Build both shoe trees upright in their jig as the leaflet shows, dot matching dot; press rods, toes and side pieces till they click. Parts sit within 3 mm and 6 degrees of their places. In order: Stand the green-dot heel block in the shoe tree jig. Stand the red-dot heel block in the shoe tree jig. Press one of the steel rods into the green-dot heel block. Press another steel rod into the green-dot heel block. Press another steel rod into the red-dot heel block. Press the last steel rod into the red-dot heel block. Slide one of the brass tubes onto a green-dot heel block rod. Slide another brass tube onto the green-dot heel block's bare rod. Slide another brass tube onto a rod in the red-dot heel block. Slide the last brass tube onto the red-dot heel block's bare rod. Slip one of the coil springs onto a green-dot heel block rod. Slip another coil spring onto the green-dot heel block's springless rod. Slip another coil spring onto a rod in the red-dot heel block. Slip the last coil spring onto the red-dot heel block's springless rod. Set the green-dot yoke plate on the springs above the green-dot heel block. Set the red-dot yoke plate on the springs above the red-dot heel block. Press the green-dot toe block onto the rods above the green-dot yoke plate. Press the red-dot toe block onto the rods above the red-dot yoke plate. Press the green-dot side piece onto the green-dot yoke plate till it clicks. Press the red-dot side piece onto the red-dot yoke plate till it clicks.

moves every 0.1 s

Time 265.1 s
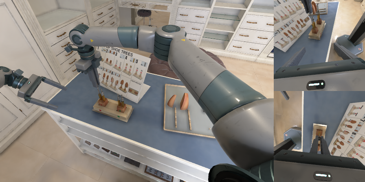C546 R446621381500600499537500593011e529550359 L397637372579562501502500400128e369574291 E481546

R502504499
R502504499
R502503499
hold
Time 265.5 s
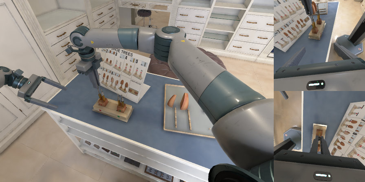C546 R446623381500600499537500593011e529551359 L397637372579562501502500400128e369574291 E481546

hold
hold
R501507499
R501516499
R501523499
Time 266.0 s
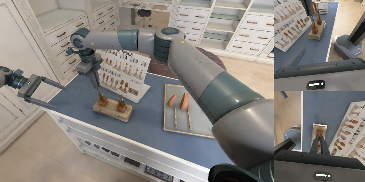C546 R446625381501600499537500593011e529553359 L397637372579562501502500400128e369574291 E481546

R502524500501500501500
R502521499
R502517499
R501509499
